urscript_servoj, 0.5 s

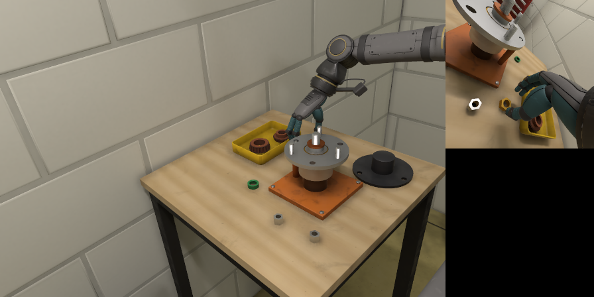R joints -123 -64 -111 74 -23 64 -72, 549 -60 48, 0 0 -100, 34 94 0, 36, tips 13 15 104, 20 64 105, 5 64 105. Torso joints 449. Base. Camera 67 562 504, 69 -52 -51, -65 -75 -12
servoj([-2.1407, -1.1101, -1.9345, 1.2962, -0.3943, 1.1229, -1.2642])
rq_move(140)
set_thumb([0.013, 0.015, 0.104])
set_index([0.020, 0.064, 0.105])
set_middle([0.005, 0.064, 0.105])
set_torso([0.449])
set_base([0.000, 0.000, 0.0000])

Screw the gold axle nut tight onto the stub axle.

servoj([-2.1440, -1.1373, -1.9504, 1.3096, -0.4096, 1.0910, -1.2739])
rq_move(141)
set_base([0.000, 0.000, 0.0001])
